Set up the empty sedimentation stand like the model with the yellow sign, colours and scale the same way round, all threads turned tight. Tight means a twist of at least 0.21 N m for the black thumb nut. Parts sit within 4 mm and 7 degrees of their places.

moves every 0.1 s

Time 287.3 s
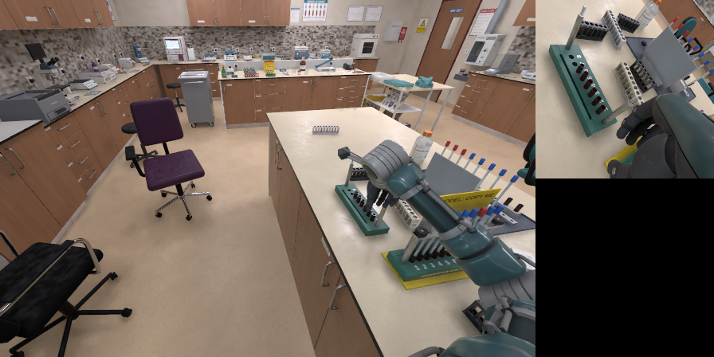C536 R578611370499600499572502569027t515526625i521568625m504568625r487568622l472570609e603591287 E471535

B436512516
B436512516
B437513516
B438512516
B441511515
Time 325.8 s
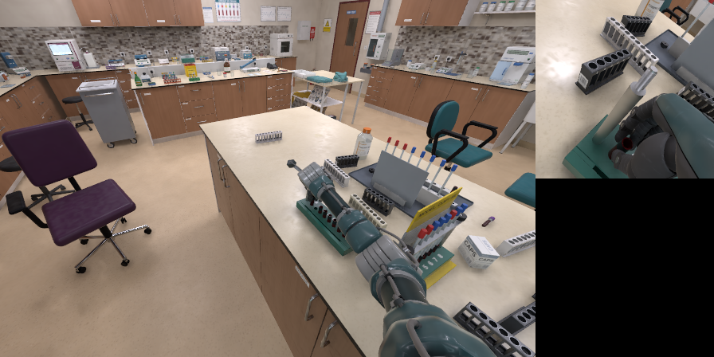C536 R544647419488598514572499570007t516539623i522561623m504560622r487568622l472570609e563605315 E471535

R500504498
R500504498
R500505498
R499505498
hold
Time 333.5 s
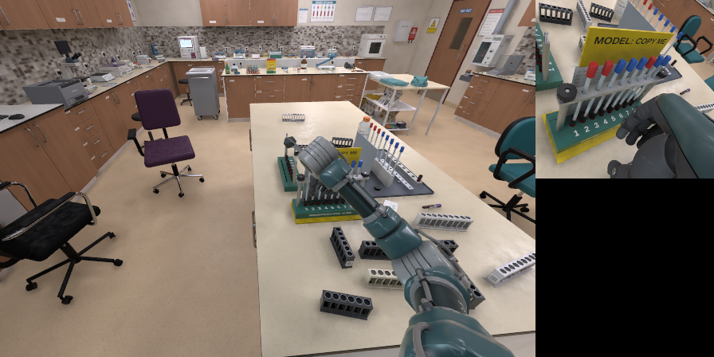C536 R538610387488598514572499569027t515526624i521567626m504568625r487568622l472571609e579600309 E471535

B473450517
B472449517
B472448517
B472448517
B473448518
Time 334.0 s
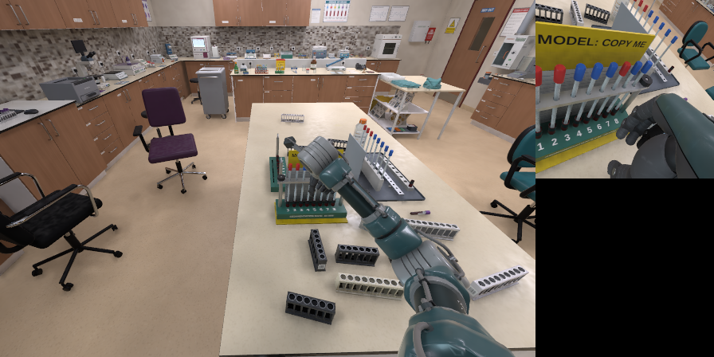C536 R538610387488598514572499569027t515526624i521567626m504568625r487568622l472571609e579600309 E471535

B473448518
B472448517
B472449517
B473450517
B474451516
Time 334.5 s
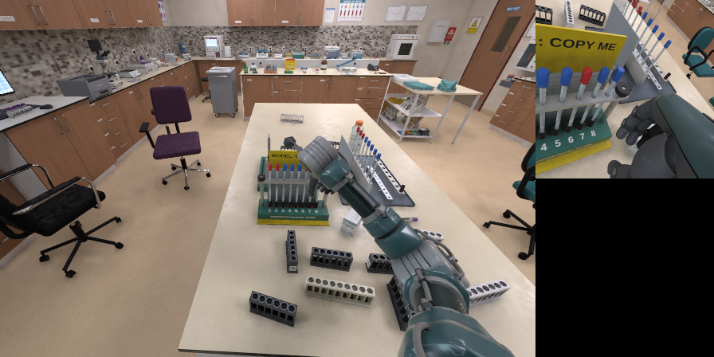C536 R538610387488598514572499569027t515526624i521567626m504568625r487568622l472571609e578600309 E471535

B474451516
B474452516
B475454515
B476456514
B477458514
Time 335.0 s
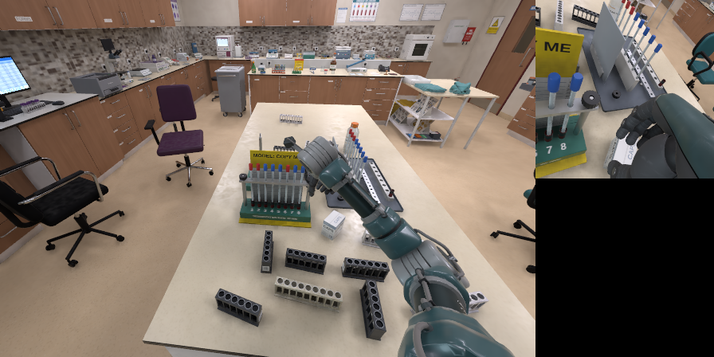C536 R538610387488598514572499569027t515526624i521567626m504568625r487568622l472571609e578600309 E471535

B478460514
B479462513
B481464512
B482466511
B483469510
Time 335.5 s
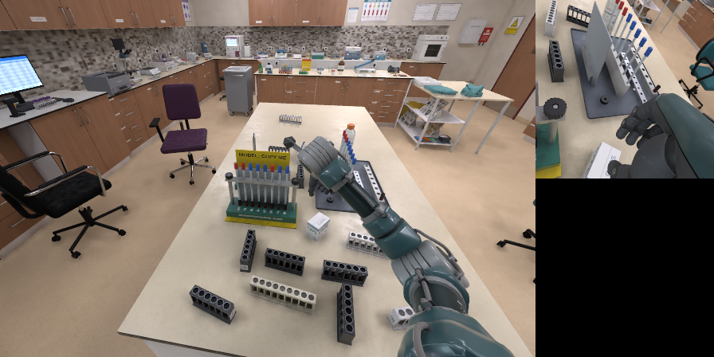C536 R538610387488598514572499569027t515526624i521567626m504568625r487568622l472571609e578600309 E471535

B484472510
B486474509
B488477508
B489480506
B490483506
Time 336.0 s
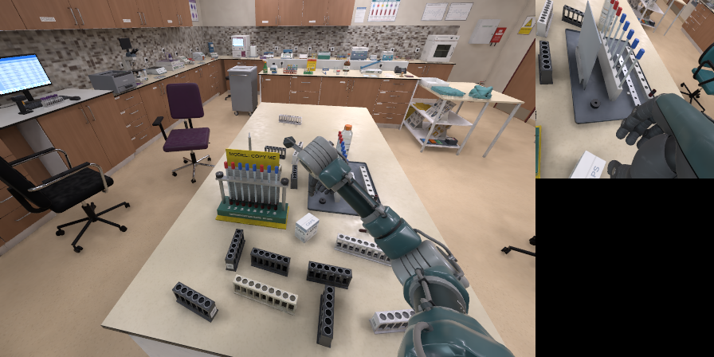C536 R538610387488598514572499569027t515526624i521567626m504568625r487568622l472571609e578600309 E471535

B492486505
B494489504
B496492502
B498495501
hold
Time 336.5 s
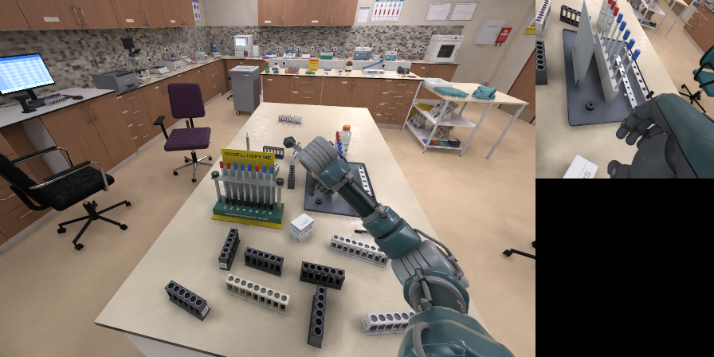C536 R538610387488598514572499569027t515526624i521567626m504568625r487568622l472571609e578600309 E471535

B497498501
B492495503
B487491505
B482487507
B478483508
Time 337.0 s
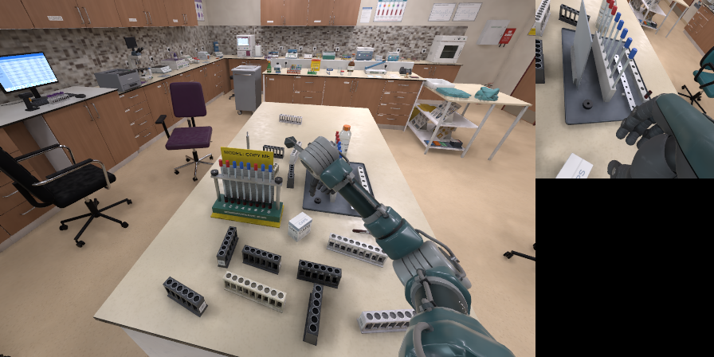C536 R539610387488598514572499569027t515526624i521567626m504568625r487568622l472571609e580600308 E471535

B473480510
B469477512
B466474514
B462470515
B458468516
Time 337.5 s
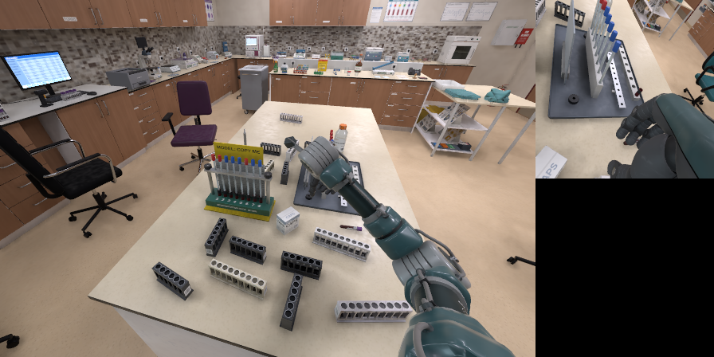C536 R539610387488598514572499569027t515526624i521567626m504568625r487568622l472571609e580600309 E471535

B455465517
B452463518
B450461519
B447459521
B445458521
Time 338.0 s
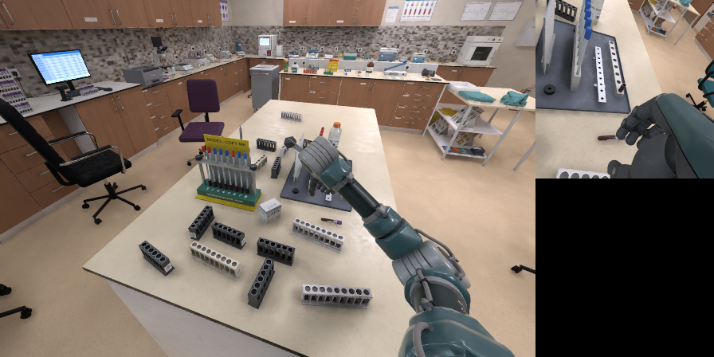C536 R539610387488598514572499569027t515526624i521567626m504568625r487568622l472571609e579600309 E471535

B444456522
B443455522
B441454523
B440455523
B441454523
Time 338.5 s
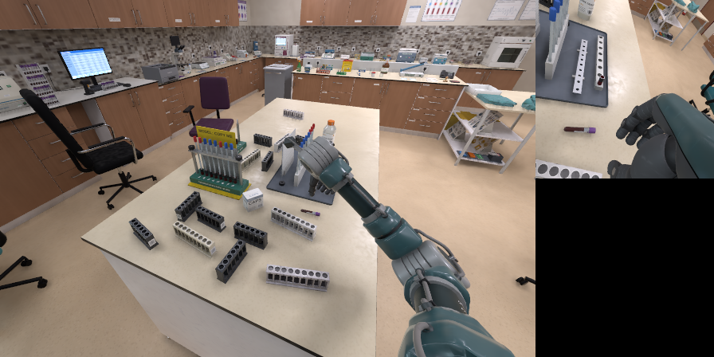C536 R538610387488598514572499569027t515526624i521567626m504568625r487568622l472571609e579600309 E471535

B441454523
B442455523
B443456522
B444457521
B445458521
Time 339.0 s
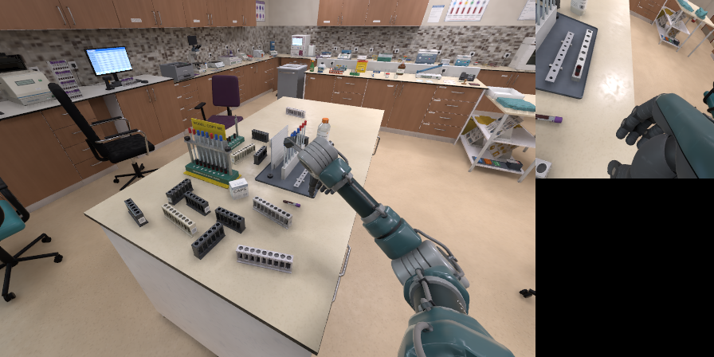C536 R538610387488598514572499569027t515526624i521567626m504568625r487568622l472571609e581600308 E471535

B448459521
B450461520
B453464518
B456467517
B460469515
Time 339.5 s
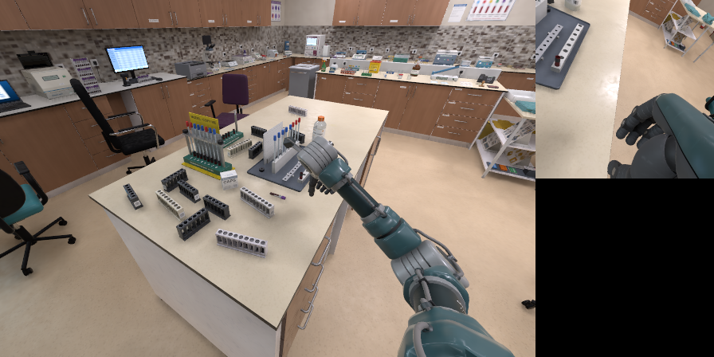C536 R538610387488598514572499569027t515526624i521567626m504568625r487568622l472571609e578600309 E471535

B463472514
B467475513
B471478512
B475481510
B479484507
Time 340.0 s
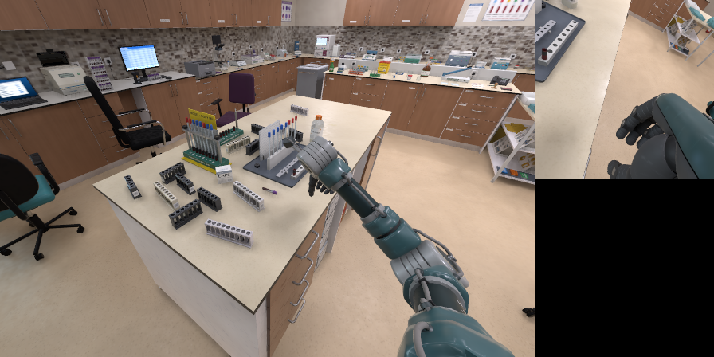C536 R538610387488598514572499569027t515526624i521567626m504568625r487568622l472571609e578601309 E471535

B484488506
B489492504
B494496503
B498498501
B501496502
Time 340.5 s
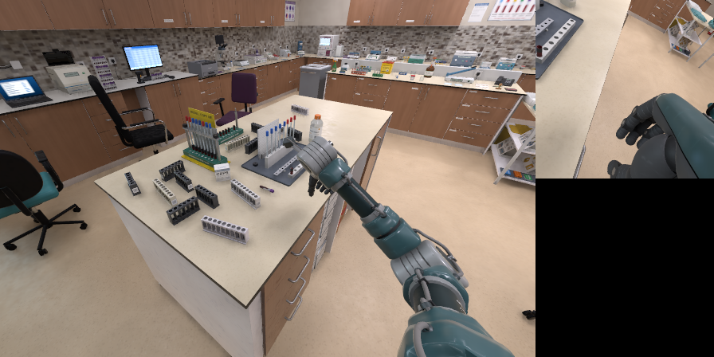C536 R538610387488598514572499569027t515526624i521567626m504568625r487568622l472571609e578601310 E471535

B503490503
B505484505
B507479506
B508474508
B510469510
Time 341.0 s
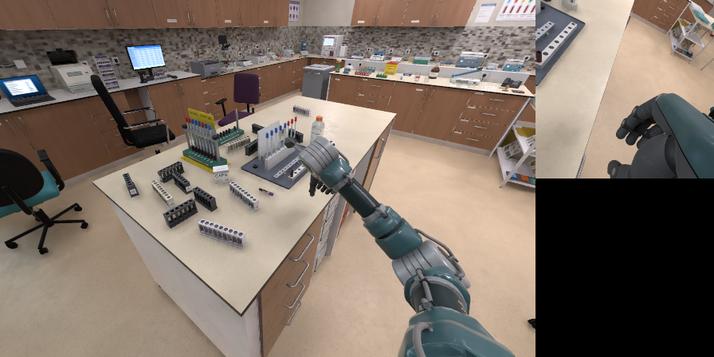C536 R539610387488598514572499569027t515526624i521567626m504568625r487568622l472571609e579600309 E471535

B512464512
B513461513
B514458514
B515456515
B515454516
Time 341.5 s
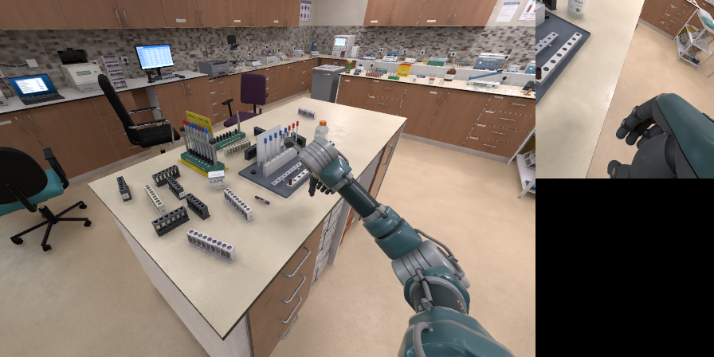C536 R538610387488598514572499569027t515526624i521567626m504568625r487568622l472571609e579600309 E471535

B515453516
B516452516
B516452516
B516453516
B515455515
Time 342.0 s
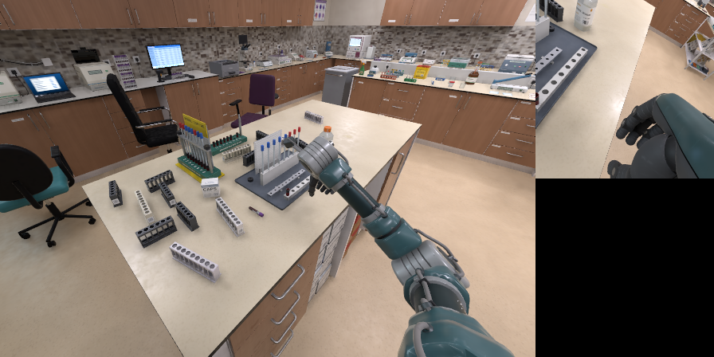C536 R538610387488598514572499569027t515526624i521567626m504568625r487568622l472571609e578600309 E471535

B515457514
B514460513
B512463512
B510467511
B509471510
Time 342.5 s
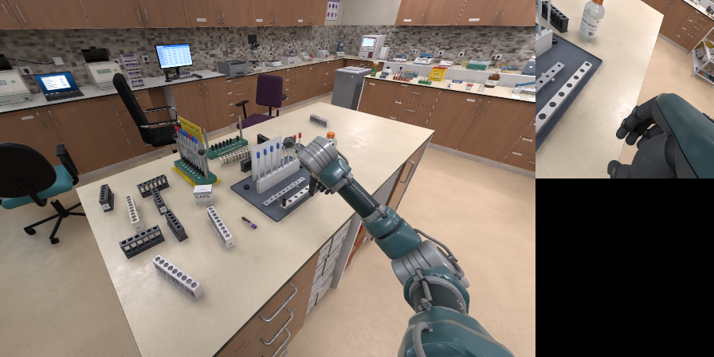C536 R538610387488598514572499569027t515526624i521567626m504568625r487568622l472571609e578600309 E471535

B508476508
B506481506
B504487504
B503493503
hold
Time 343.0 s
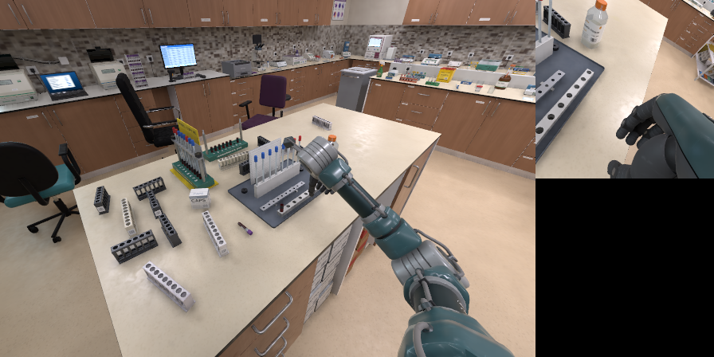C536 R538610387488598514572499569027t515526624i521567626m504568625r487568622l472571609e578600309 E471535

hold
hold
hold
hold
hold
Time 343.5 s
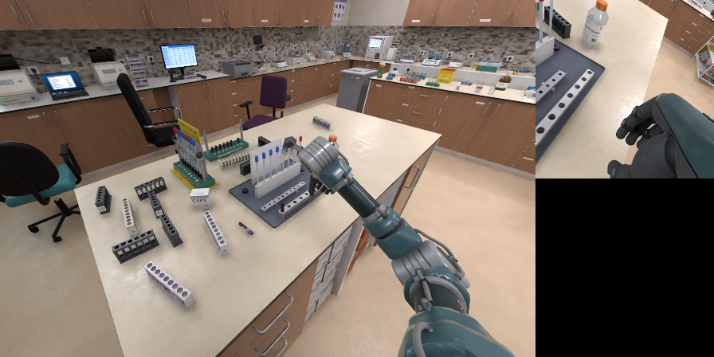C536 R538610387488598514572499569027t515526624i521567626m504568625r487568622l472571609e579600309 E471535

hold
hold
R493502505500492499500
R486507513499484497500
R480516519499477496500
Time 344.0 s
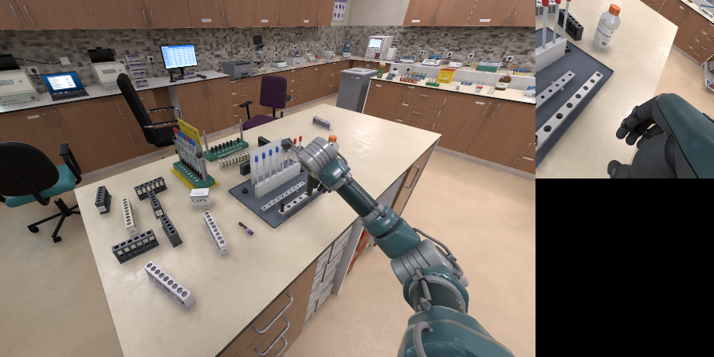C536 R536612390489599512564498577027t515526624i521567626m504568625r487568622l472571609e578600310 E471535

R476523522499473495500
R475528523499471495500
R475530523499471495500
R475532523499471496500
R475532523499471496500
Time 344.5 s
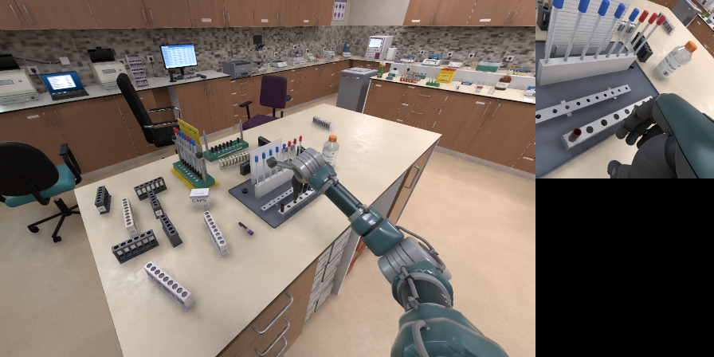C536 R523627402494600503517498599027t515526624i521567626m504568625r487568622l472571609e572602312 E471535

R476533521499472496500
R479532519499475496500
R484527514500481497500
R489520508501488498500
R495511502501494499500
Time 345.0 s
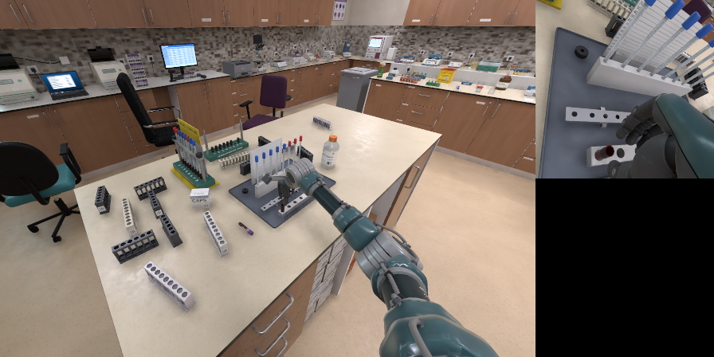C536 R514643411500600500478500597027t515526624i521567626m504568625r487568622l472571609e563603316 E471535

R499503499
hold
hold
R499509499500500501500
R499519499
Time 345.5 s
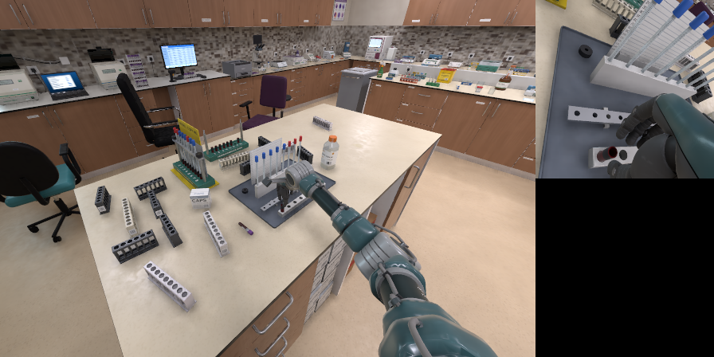C536 R514645412500600500476500597027t515526624i521567626m504568625r487568622l472571609e562604316 E471535

R499522498
R499517498
R500509498
hold
hold
Rt500506500i500497500m499497500
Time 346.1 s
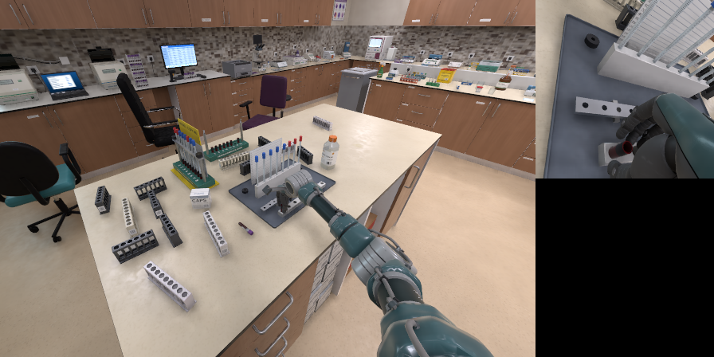C536 R513652412499600500476500597027t515526624i521567626m504568625r487568622l472571609e561606315 E471535

Rt500508500i501494499m499494498
R499499498t500508499
Rt501510499i500494499m500494498
Rt502510498i500494498m501495497
Rt502509498i499494498m501495497
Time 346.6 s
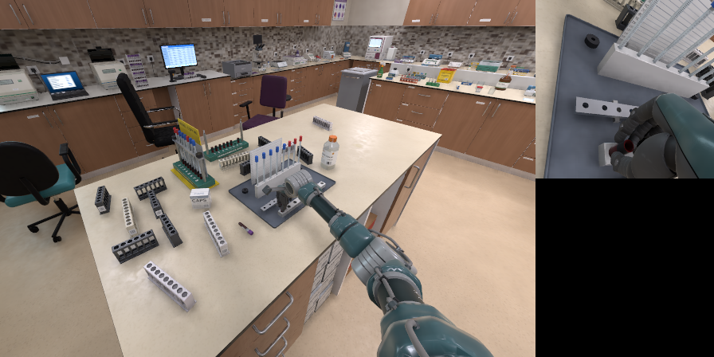C536 R513652412499600500476500597008t516537624i522560625m504560623r487568622l472571609e561606315 E471535

Rt502511497i500494498m501495497
Rt500511497i499494498m500495497
hold
hold
R499484495
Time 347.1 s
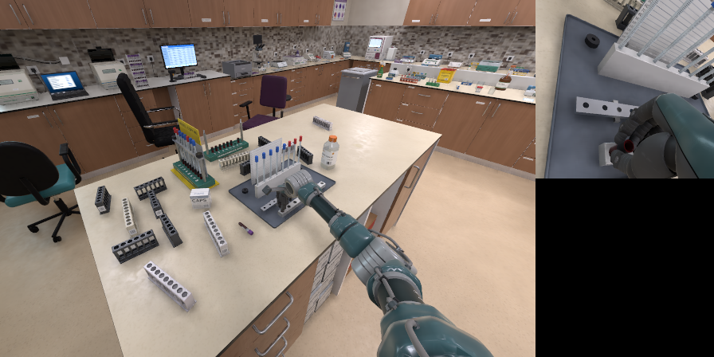C536 R513652412499600500476500597006t517538624i522559624m504559621r487568622l472571609e561606315 E471535

R498468490
R495459481
R492458470e519490498
R493459463
R496462459
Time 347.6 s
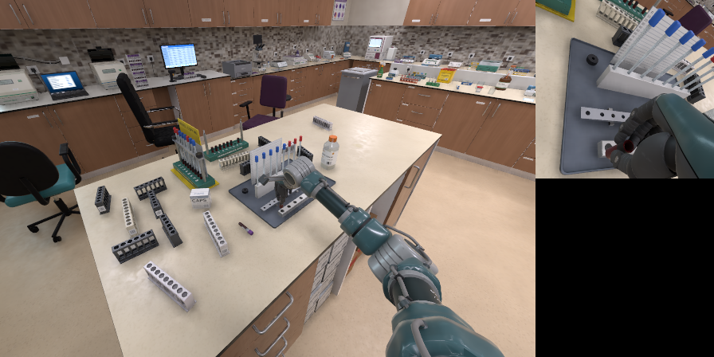C536 R511633401499600501476499597006t517538624i522559624m504559621r487568622l472571609e570602313 E471535

R499465457
R502469456
R503475461
R502482470
R501491483499499499500
